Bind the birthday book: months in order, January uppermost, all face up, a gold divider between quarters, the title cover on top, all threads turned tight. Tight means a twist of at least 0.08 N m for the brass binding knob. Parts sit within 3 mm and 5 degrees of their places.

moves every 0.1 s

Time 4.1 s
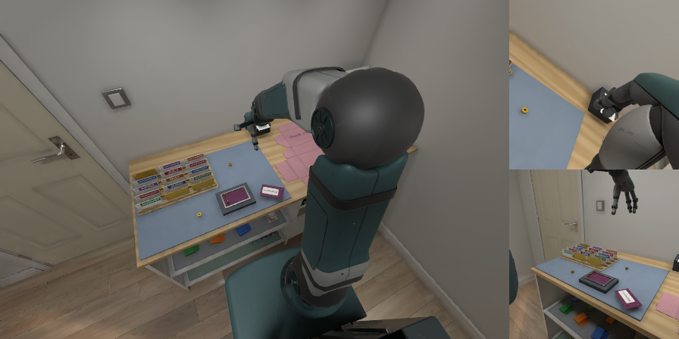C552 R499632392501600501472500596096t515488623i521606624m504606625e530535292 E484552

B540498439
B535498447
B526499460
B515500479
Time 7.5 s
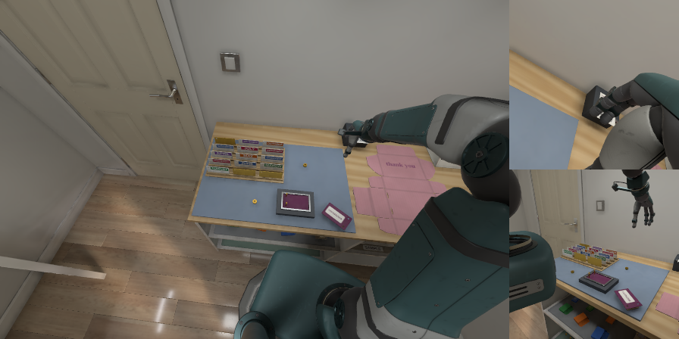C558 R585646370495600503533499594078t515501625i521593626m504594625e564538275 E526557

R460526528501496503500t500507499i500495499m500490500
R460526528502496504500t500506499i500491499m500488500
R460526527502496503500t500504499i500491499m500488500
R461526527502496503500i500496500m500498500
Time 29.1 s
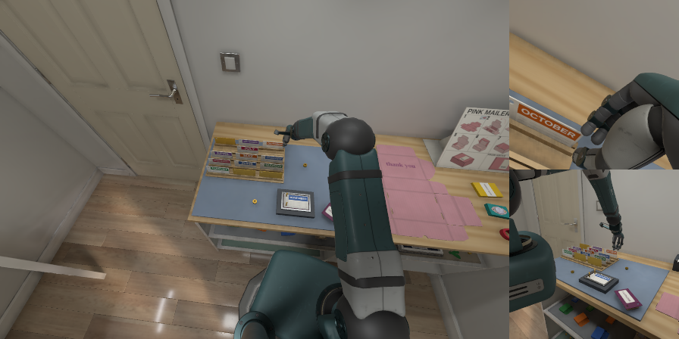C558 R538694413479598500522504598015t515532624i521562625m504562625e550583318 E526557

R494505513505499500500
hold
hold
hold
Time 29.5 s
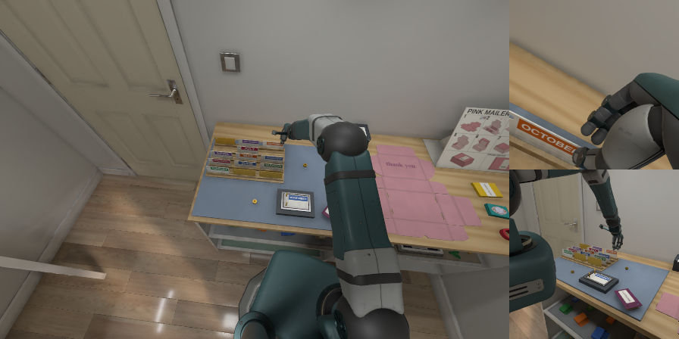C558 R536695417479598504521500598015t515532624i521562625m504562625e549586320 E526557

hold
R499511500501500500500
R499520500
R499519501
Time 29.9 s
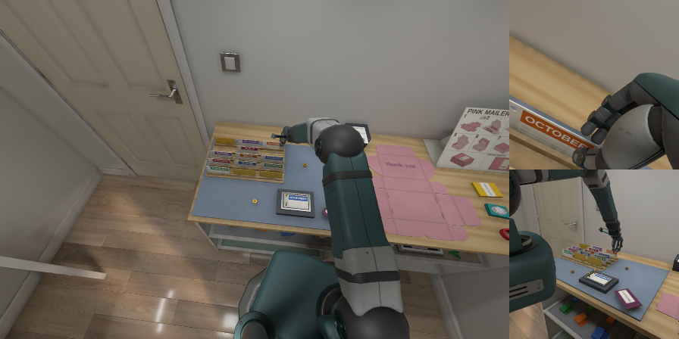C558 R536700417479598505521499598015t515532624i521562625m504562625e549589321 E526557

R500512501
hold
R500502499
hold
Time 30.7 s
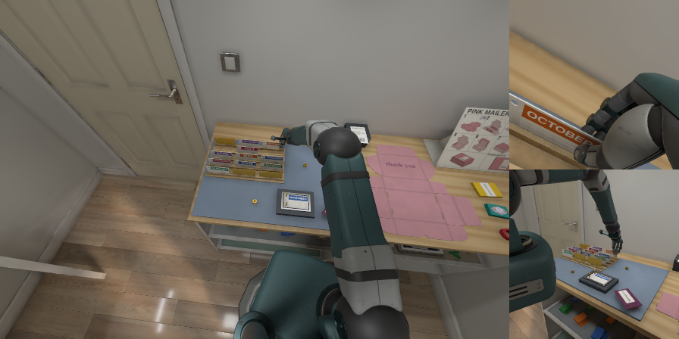C558 R536703417479598505521499598007t515536624i521557626m504557625e549592322 E526557

Rt500503500i500494500m500495500
Ri500494500m500495500
Rt500503501m500500499
Rt500503500i500498499m500501499
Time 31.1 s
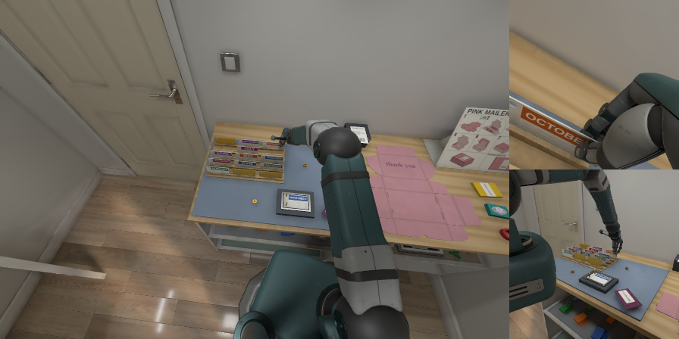C558 R536703417479598505521499598001t515538625i521552626m504555626e549592321 E526557

R500495499t500504500
R501487499i500494498m500498499
R501476499t501511496i499490496m500495498
R500467500t502518493i499486495m500493498
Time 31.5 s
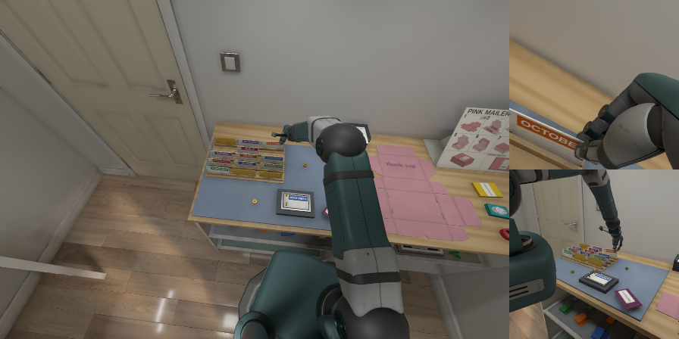C558 R536695417479598505521499598000t515538625i521549625m504553624e549588320 E526557

R501462496498500500500t503521491i499487495m500494498
R503462490494500500500t503522491
R506471482489501499500
R508486474485501499500m501494497
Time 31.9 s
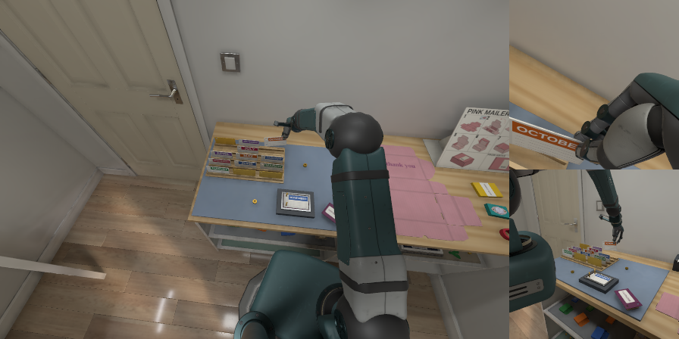C558 R538682411480598494522510597000t514539625i524548625m504553625e550576315 E526557

R509498470483501499500
R510502469482501499500
R510501469481501499500
R510501469481502499500
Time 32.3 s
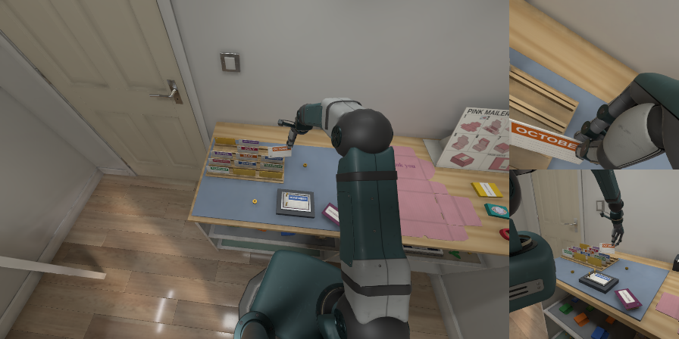C558 R542682396481593469524535591000t514539625i524547625m504553625e552572313 E526557

R510502469482502500500t504521492
R511502468482501500500
R511502468481501500500
R511503469481502500500
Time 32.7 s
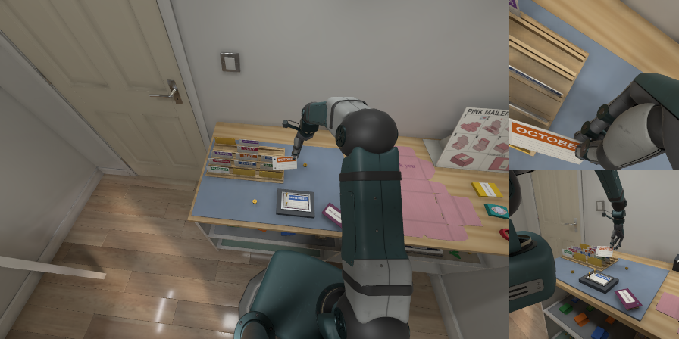C558 R547682381480582446526558577000t515539625i524547625m504553625e554572313 E526557

R510503469482502500500t505521491i496489495m500493497
R510503468482502500500
R511503468481502500500
R511503468481502501500
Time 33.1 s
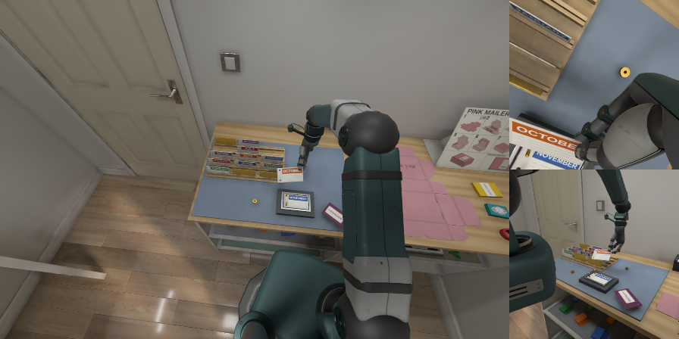C558 R552682367478564426528577558000t515538625i523547624m504552625e556575315 E526557

R510503468482502501500
R510503468482502501500
R510504468482503501500
R509505470483503501500t506522491
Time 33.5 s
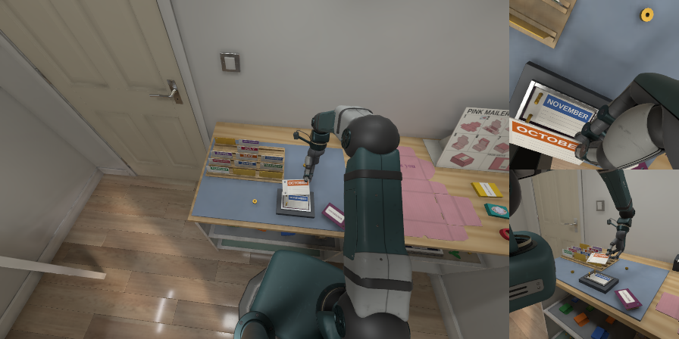C558 R556683352474542413529589534000t515538625i523547624m504552625e560579316 E526557

R508511475484502501500
R505521481485502502500
R503526489487501501500
R501525496491500501500
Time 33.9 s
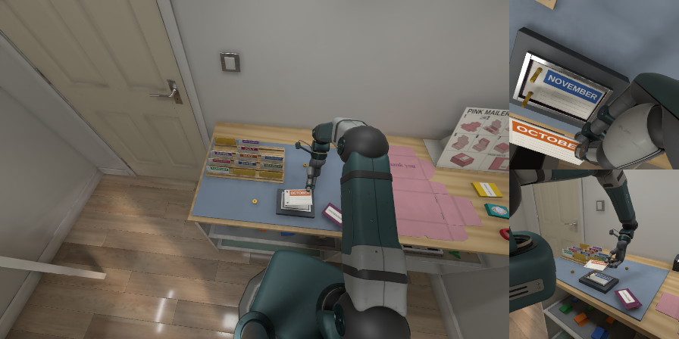C558 R558691345471522407528595514000t515538625i523547624m504552625e563590321 E526557

R500518499495500501500
hold
hold
hold
Rt507523491m501493496
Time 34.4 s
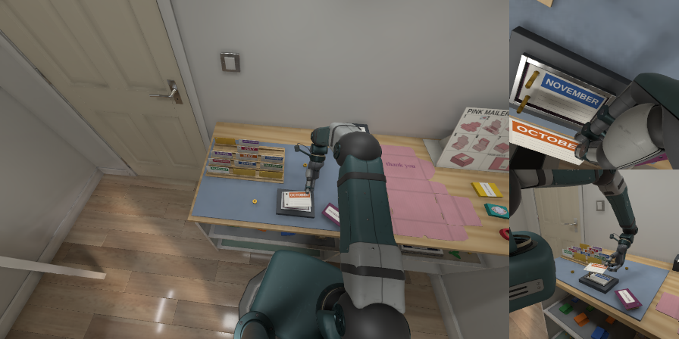C558 R558694345471520406528595512000t515538625i523547624m504552625e563597323 E526557

R501501501499501499500
R502503502498504498500
R504505503497505496500
R505506503496506496500
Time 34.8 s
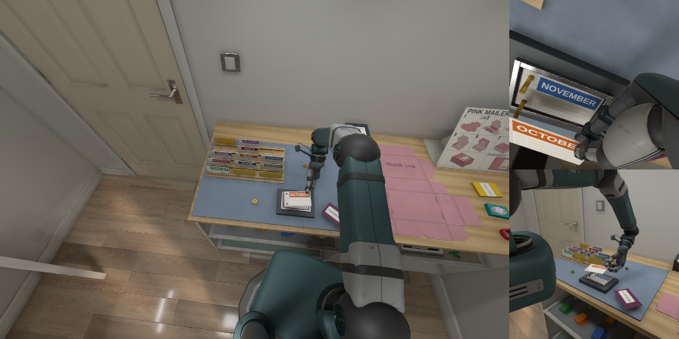C558 R559695345467518407531595508000t515538625i523547624m505552624e564600323 E526557

R505506503496506496500
R504505503496505496500
R502503502497504497500
R501501501
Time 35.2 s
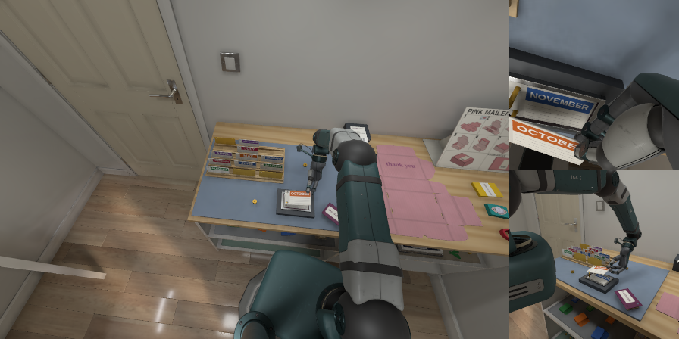C558 R561698347461515409537593500000t515538625i523547625m505552624e565606324 E526557

hold
hold
R500501500
R501502500500501499500
R501503500
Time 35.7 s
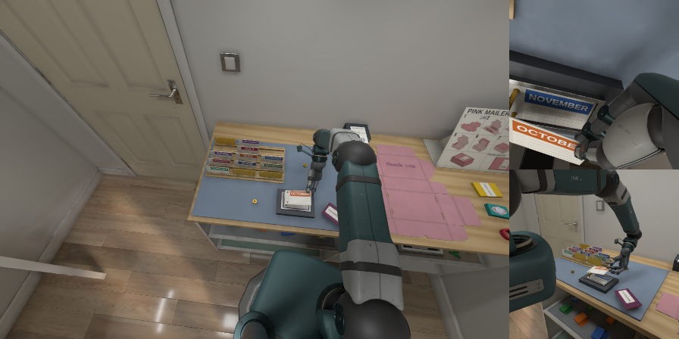C558 R561698347460515409538593499000t515538625i523547625m505552624e565606324 E526557

R500505500t508523490
R500506500
R500506500
R501506500
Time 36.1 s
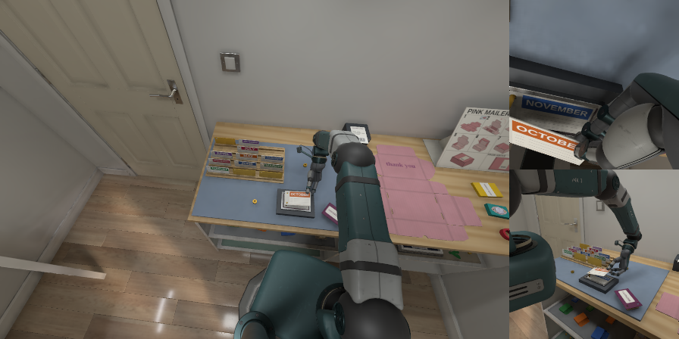C558 R561700347460515410538593499000t516538625i523547625m505552624e565608324 E526557

R500506499
R500506499
R500505500
R500503500
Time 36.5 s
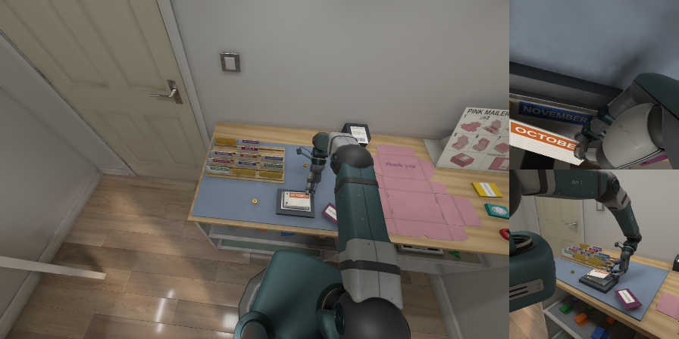C558 R561703347460515410538593499000t516538624i523547624m505552624e566610324 E526557

hold
hold
R499499500504500499500t506518494i497492497m500494497
R499498500509500499500t502506498i499498499m500498499
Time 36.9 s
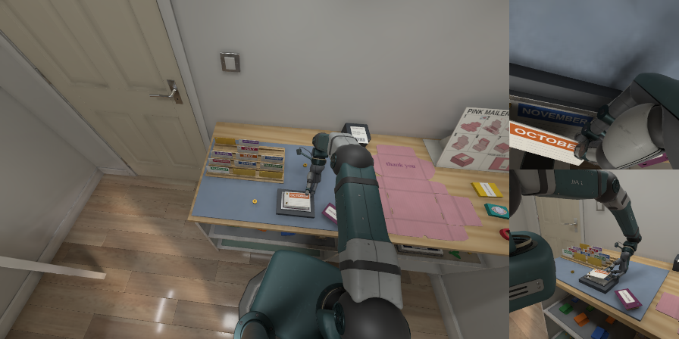C558 R561703347460518410538592501000t516538625i523547625m505552624e565609324 E526557

R499498499513500498500t500499500i500501500m500501500
R500499498515500498500t500497500i501502501m500503500
R501500497515500498500t500495500i501504501m500505500
R503501496513501498500t500493499i501515501m500509500
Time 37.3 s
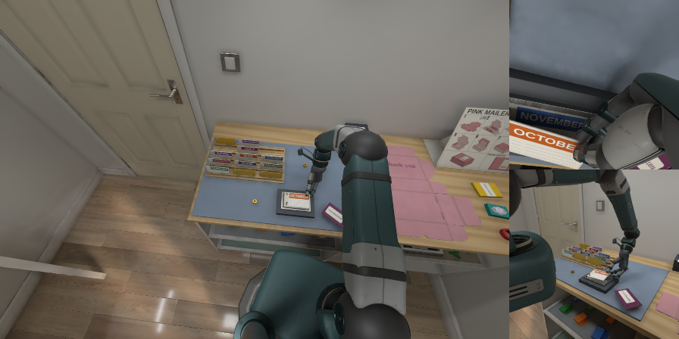C558 R561704346461537416540589520003t515535625i523550626m505555625e565594321 E526557

R506501496509502498500t500496499i500514501m499506500
R510501497506503499500t500499500i499508500m499503501
R515500498504504499500t500502500i498501499
R517497498505505499500
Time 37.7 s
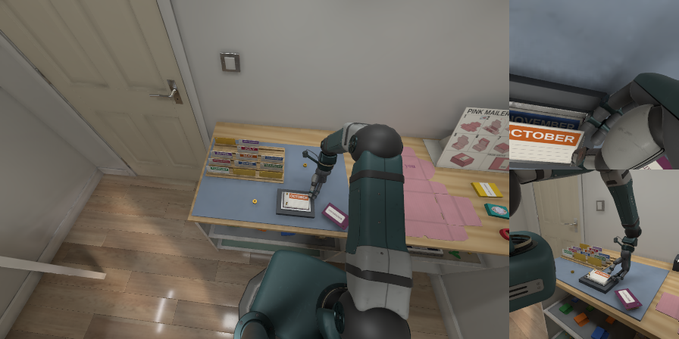C558 R566704345458546422543586528015t515531624i522561626m504561625e569587319 E526557

R516491502508504498500
R512483507512502498500t500499500i499502500m500502500
R504477514515500497500
R497474518516499496500
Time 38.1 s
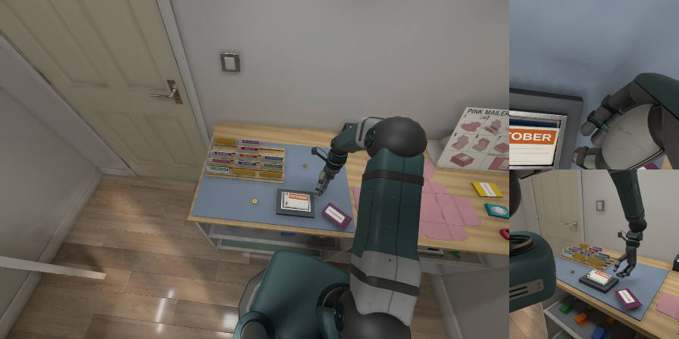C558 R571698349457560433547579540015t515532624i521562625m504562626e571576314 E526557

R488478516515496497500
R482485512513493498500
R478488511514492498500
R476489510515492498500
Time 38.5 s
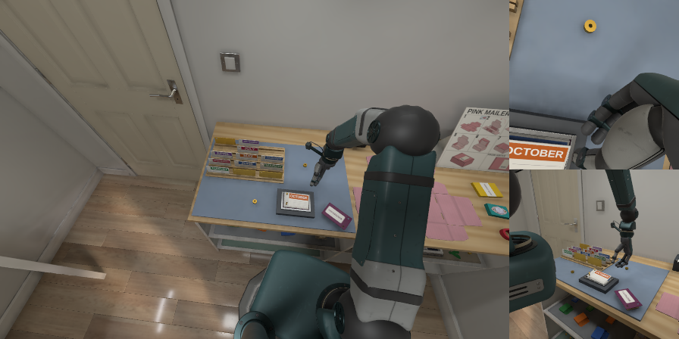C558 R564691355465575444545566560016t515531624i521562625m504563626e565565308 E526557

R476490510516492498500
R476492511516492498500
R475495511516491499500
R475497510516491499500
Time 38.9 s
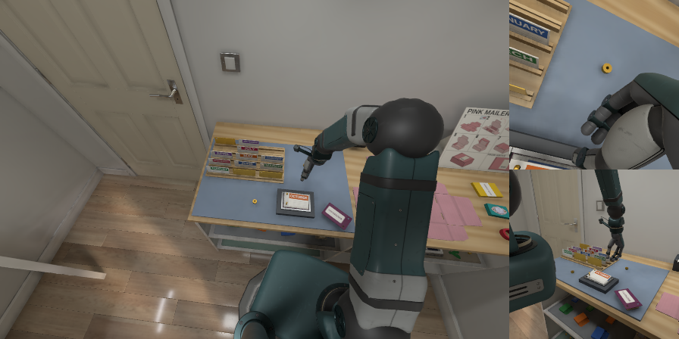C558 R553688361473588460537547580016t515531624i521562625m504563626e558558303 E526557

R475500510516492499500
R475503511516492499500
R474506510516493500500
R474508510517493500500
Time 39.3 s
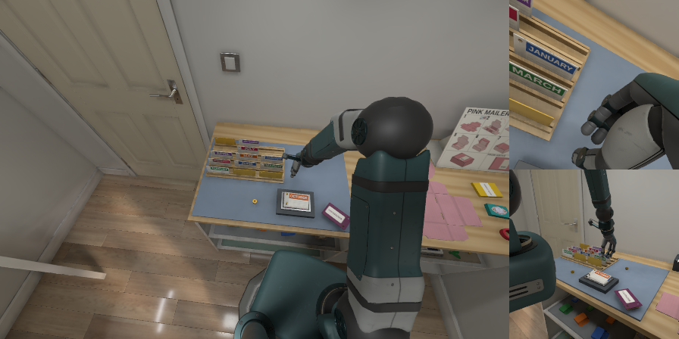C558 R543690366478595480527526593017t515531624i521562625m504563626e552558302 E526557

R475510510517493500500
R476511509516493500500
R481510507512495500500
R487507506509497501500
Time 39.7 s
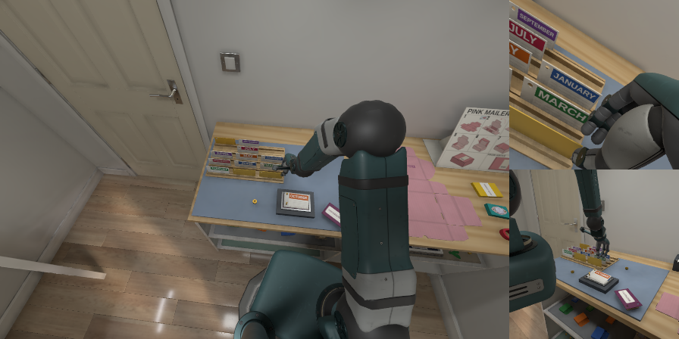C558 R533694371479598499517504598017t515531624i521562625m504563626e547562306 E526557

R492504503505498500500
hold
hold
hold
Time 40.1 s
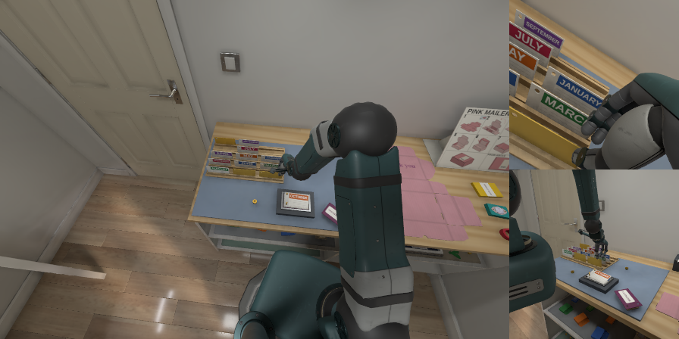C558 R531695372479598503515500599017t515531624i521562625m504563626e546563307 E526557

R504499491500499499500
R508498481500498498500
R512498472500498497500
R514500466499497496500
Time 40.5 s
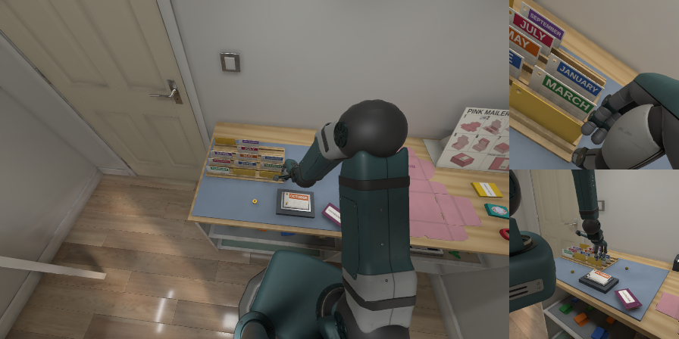C558 R535695362482598503512499599017t515531624i521562625m504563626e548561305 E526557

R515503465499496495500
R515505466499496495500
R514506466499497496500
R513507469499497496500
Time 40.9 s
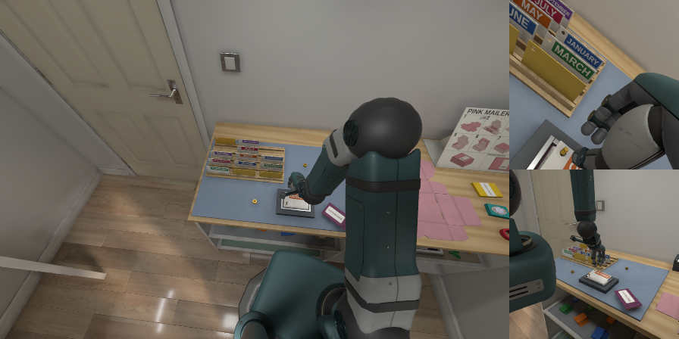C558 R542697347489599501507500600017t515531624i521562625m504563626e550558303 E526557

R510513478499498497500
R506518488499499498500
R503517495
R501514499
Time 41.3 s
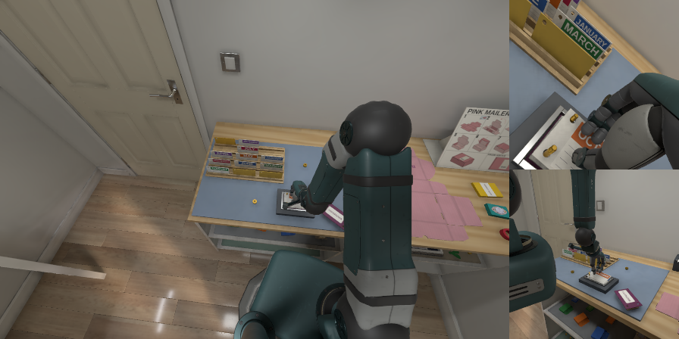C558 R544704342492600500506500600017t515531624i521562625m504563626e551563306 E526557

R500511500
R500508500
R500505500
hold
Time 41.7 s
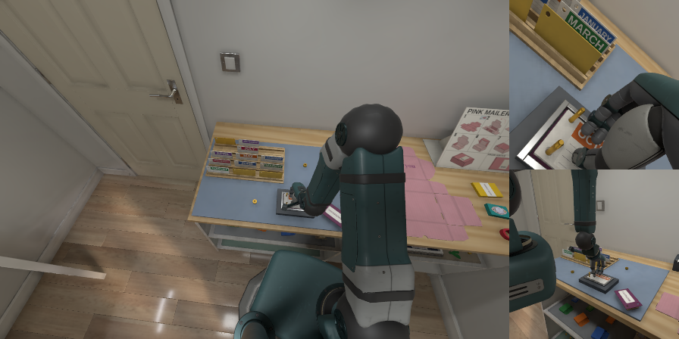C558 R544707342492600500506500600017t515531624i521562625m504563626e551566309 E526557

hold
hold
R500489500
R499479501
R496474509500501502500
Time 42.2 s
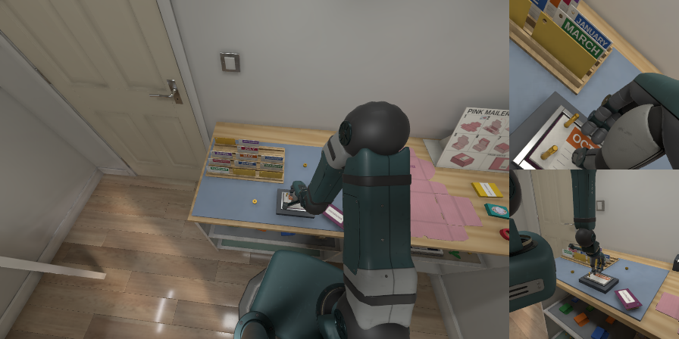C558 R544702342492600500505500600017t515531624i521562625m504563626e551562306 E526557

R491474521500502503500
R486480533501503504500
R483489540501504505500
R482497543501504506500
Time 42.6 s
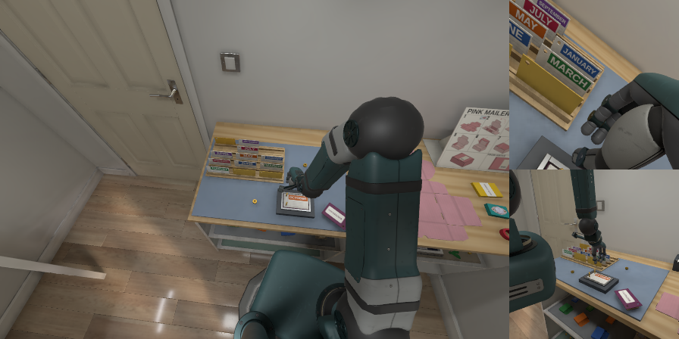C558 R538694356486599502510500600017t515531624i521562625m504563626e549557302 E526557

R483502541501504505500
R486503534501503505500
R489503524501503504500
R494502512
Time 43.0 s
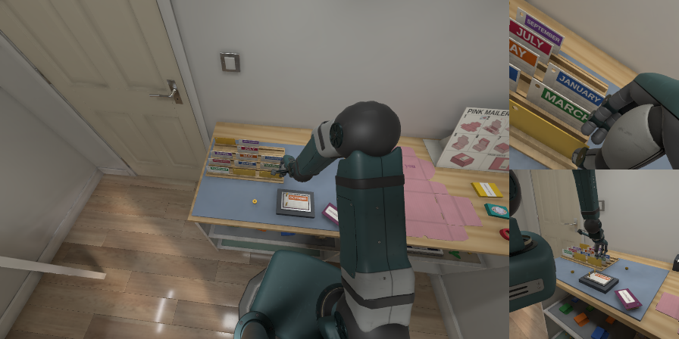C558 R532695370479598503515500599017t515531624i521562625m504563626e546563306 E526557

R499501504
hold
hold
hold
hold
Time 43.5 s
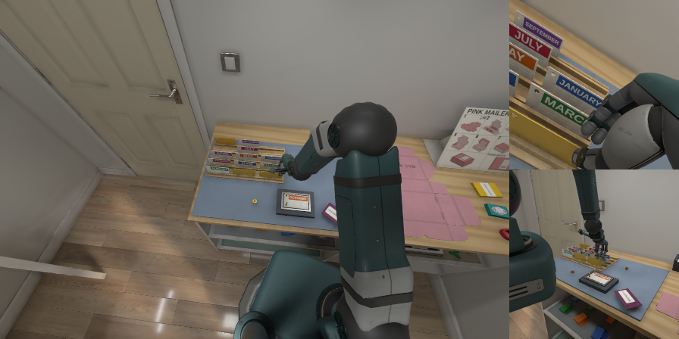C558 R531695372478598504515500599017t515531624i521562625m504563626e546563307 E526557

R500510500499500500500
R500519500498500500500
R500518501
R500512501
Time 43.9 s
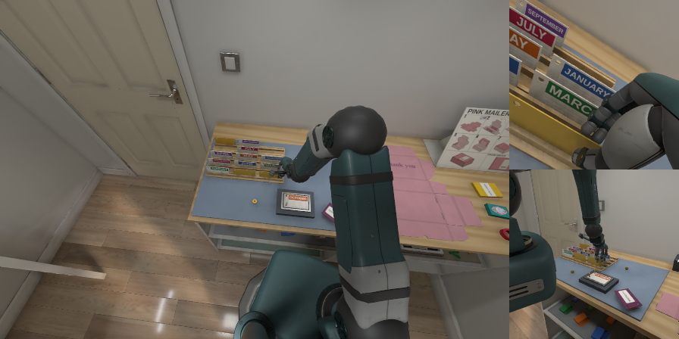C558 R531702371478598502515502599017t515531624i521562625m504563626e546568310 E526557

R501506500
hold
hold
Rt500504500i500495500m500494500
hold
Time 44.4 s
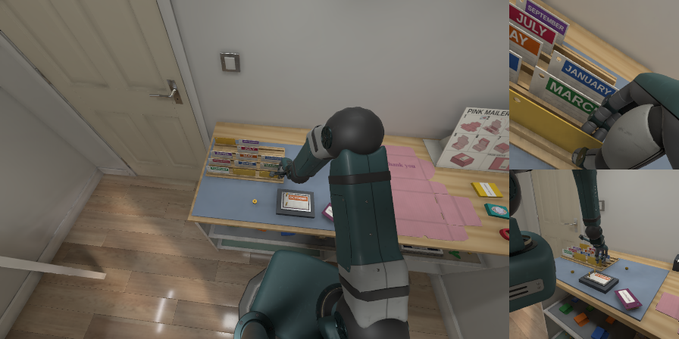C558 R531703372479598502516501599015t515532624i521562625m504562626e546569311 E526557

Rt500504500i500495500m500494500
Rt500504500i500494500m500494499
Rt500504500i500495500m500494500
Ri500494500m500495500
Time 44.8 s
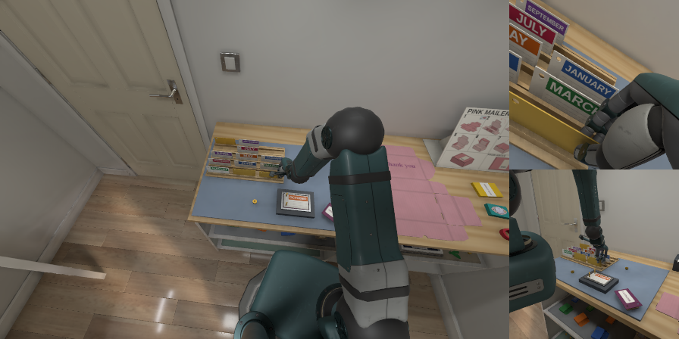C558 R531703372479598502516501599003t515537624i521555626m504554625e546569311 E526557

Rt500504500i500495500
Rt500503499i500497499m500498499
Rt501510496i500494496m500496497
Rt502517493i499490495m501494496
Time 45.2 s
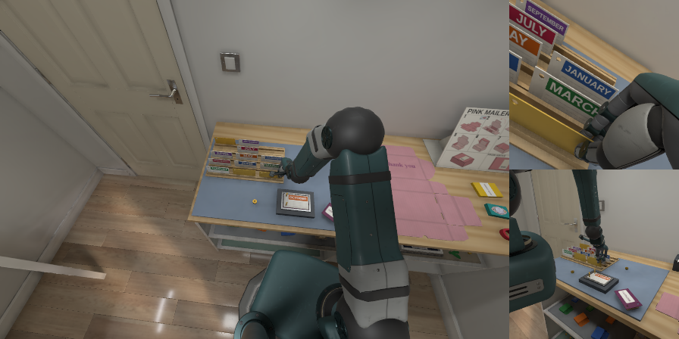C558 R531703372479598502515501599000t515538624i521551625m504552626e546569311 E526557

R500498499t502518493i499489495m501493496
R500491499
R500482500
R500472500
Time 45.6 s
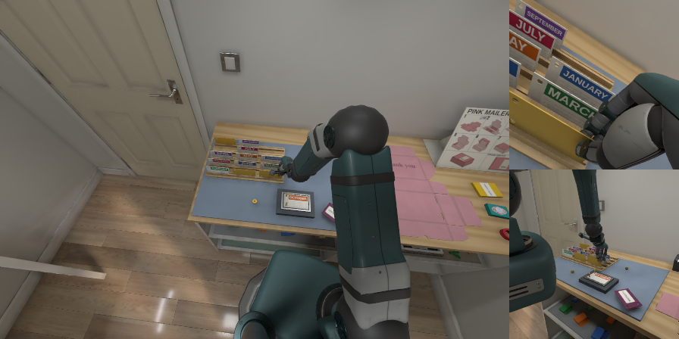C558 R531699372478598502515501599000t516540624i521551625m505552625e546566309 E526557

R501465499499500500500
R503462498496501500500
R505465495492501499500
R508479493487501498500
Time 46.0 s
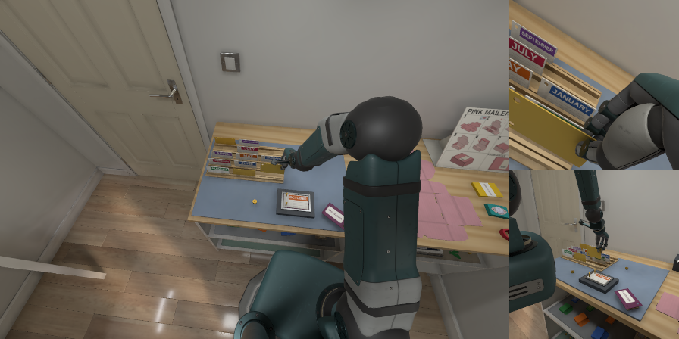C558 R533683370479598497516507598000t516540624i521551625m505552625e548555299 E526557

R511494491483502498500
R512500491482502498500
R513501490482502498500
R513501489483503499500
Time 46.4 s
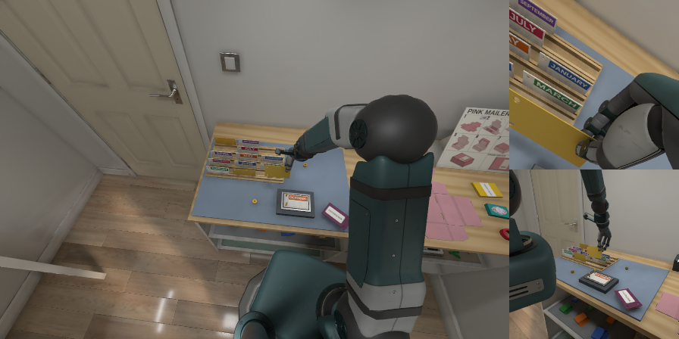C558 R538682365481594472520532593000t516540624i521551625m505552625e550554298 E526557

R513502490483503499500
R513502490482502499500
R513502490482502499500
R513502490482502499500
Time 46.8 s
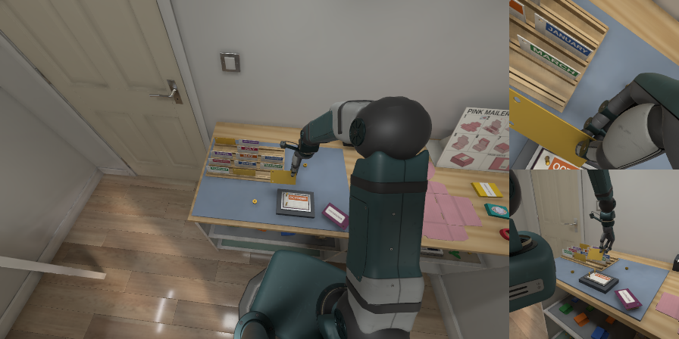C558 R543682360481584449524554580000t516540624i521551625m505552625e552557302 E526557

R513502489482502500500
R513502489483503500500
R513502489483503500500
R513502489482503500500
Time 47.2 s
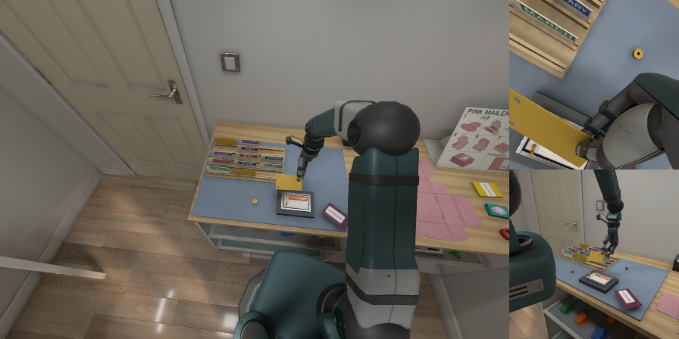C558 R549682354479568429528573562000t516540624i521551625m505552625e555564308 E526557

R512503489482503501500
R512503489483503501500
R512503489483503501500
R512505489483503501500
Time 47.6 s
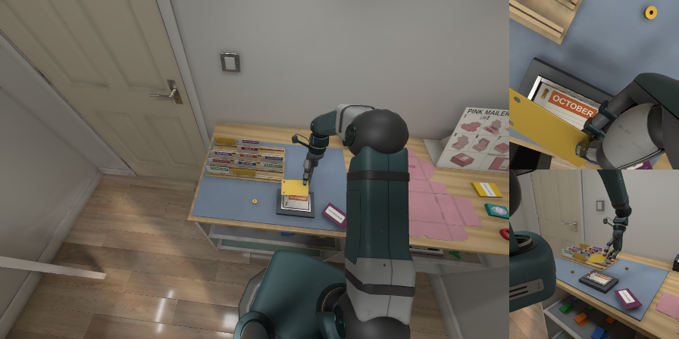C558 R555683349475547415529587539000t516540624i521551625m505552625e559574314 E526557

R511508490483503502500
R508516492484502502500
R505524494486501501500
R502526497490501501500
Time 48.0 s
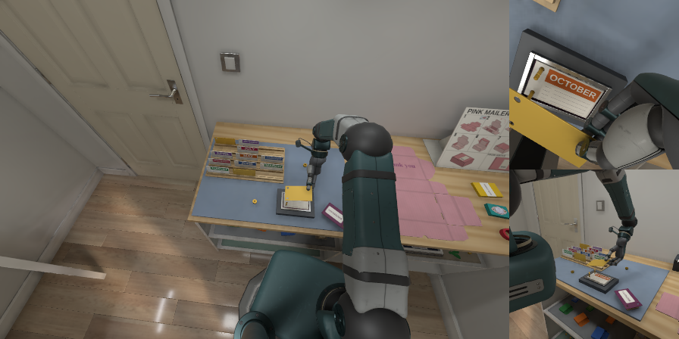C558 R558689345471525408528594516000t516540624i521551625m505552625e562589320 E526557

R501522499494500501500
R500512499497500500500
R500504500
hold
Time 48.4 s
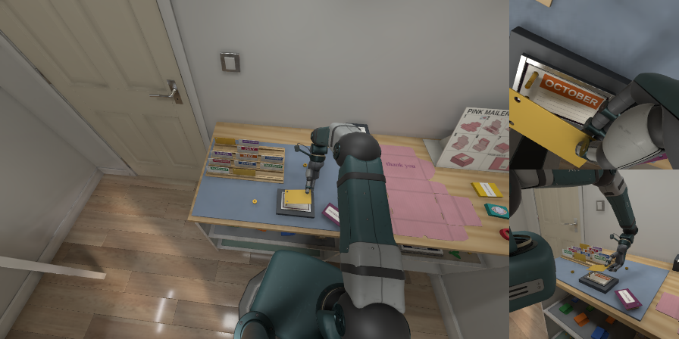C558 R558694345471519406528595511000t516540624i521551625m505552625e563597323 E526557

hold
R501503501501500500500
R502507501
R502507501501500500500
